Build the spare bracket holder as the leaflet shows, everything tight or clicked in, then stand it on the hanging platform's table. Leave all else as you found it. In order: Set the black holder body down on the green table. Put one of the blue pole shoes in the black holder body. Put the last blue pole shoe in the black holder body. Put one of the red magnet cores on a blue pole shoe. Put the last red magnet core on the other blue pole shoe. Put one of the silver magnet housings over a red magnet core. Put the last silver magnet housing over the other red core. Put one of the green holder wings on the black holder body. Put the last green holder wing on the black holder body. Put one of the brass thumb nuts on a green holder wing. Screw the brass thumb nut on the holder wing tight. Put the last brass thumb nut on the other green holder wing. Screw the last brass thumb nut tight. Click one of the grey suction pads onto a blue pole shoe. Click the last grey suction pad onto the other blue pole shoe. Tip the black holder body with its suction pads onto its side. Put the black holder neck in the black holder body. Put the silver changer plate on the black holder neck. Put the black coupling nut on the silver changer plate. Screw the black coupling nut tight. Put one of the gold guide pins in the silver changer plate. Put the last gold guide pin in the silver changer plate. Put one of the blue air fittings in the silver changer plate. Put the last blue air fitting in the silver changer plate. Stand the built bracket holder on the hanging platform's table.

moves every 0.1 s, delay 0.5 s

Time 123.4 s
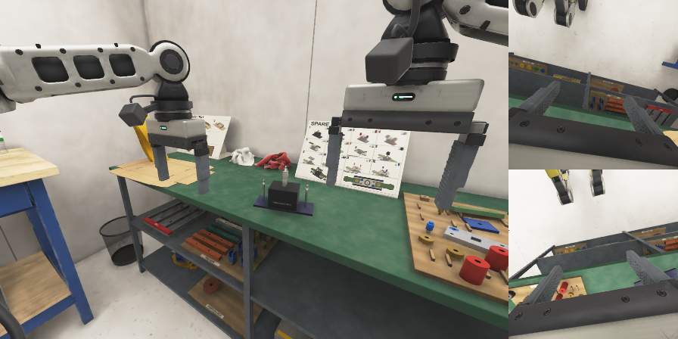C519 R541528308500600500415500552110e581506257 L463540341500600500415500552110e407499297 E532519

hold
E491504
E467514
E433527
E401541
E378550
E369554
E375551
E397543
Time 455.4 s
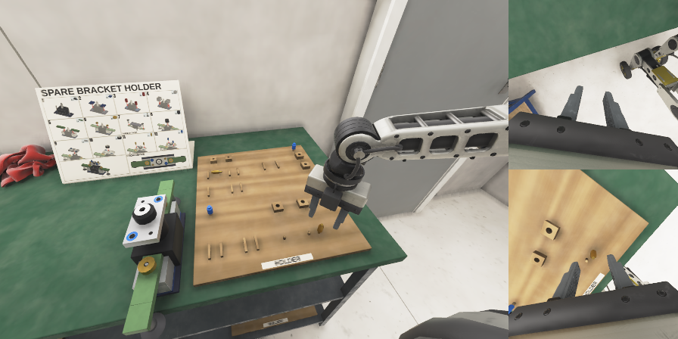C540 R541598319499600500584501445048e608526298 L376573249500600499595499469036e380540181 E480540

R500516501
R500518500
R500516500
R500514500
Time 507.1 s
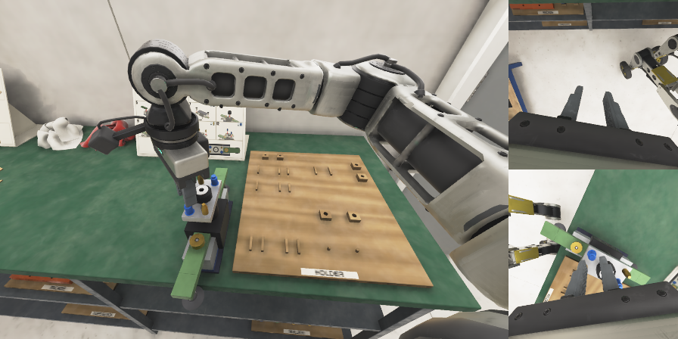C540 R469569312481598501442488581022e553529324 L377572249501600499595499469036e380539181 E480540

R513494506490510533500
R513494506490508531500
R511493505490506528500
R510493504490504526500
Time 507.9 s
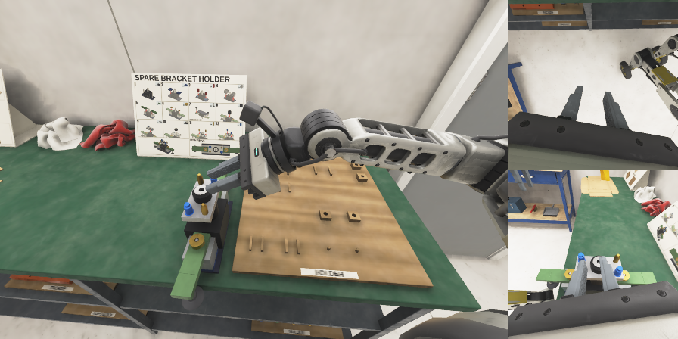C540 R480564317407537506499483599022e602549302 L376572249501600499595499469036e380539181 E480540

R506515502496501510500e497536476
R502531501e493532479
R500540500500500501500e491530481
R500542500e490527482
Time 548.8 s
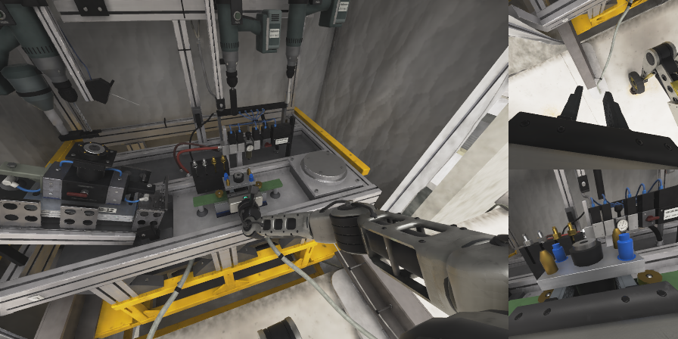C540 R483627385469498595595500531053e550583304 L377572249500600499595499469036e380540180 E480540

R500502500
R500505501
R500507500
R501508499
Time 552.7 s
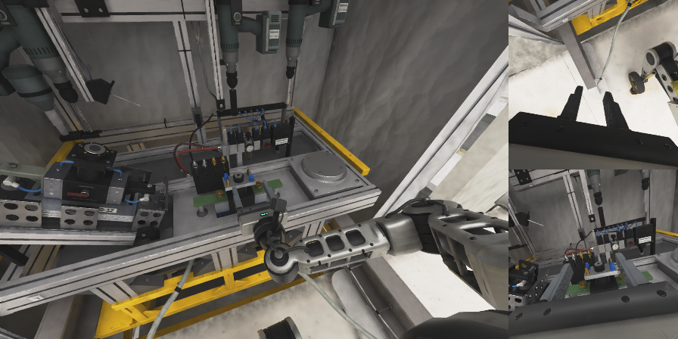C540 R496596345469498595595500531074e582577301 L377572249500600499595499469036e380540181 E480540

hold
hold
hold
hold
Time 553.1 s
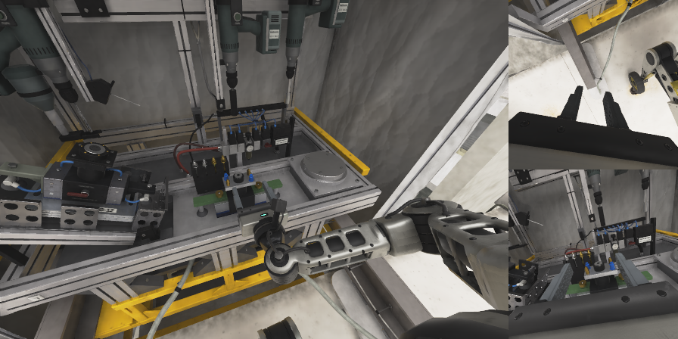C540 R496596345469499595595500531074e582577301 L377572249500600499595499469036e380540181 E480540

hold
hold
hold
hold
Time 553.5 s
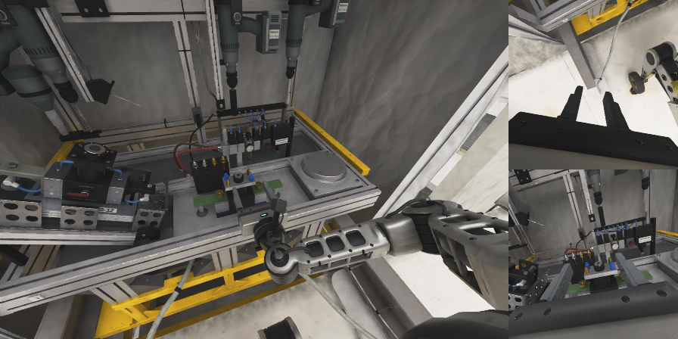C540 R496596345469499595595500531074e582577301 L377572249500600499595499469036e380540181 E480540

done
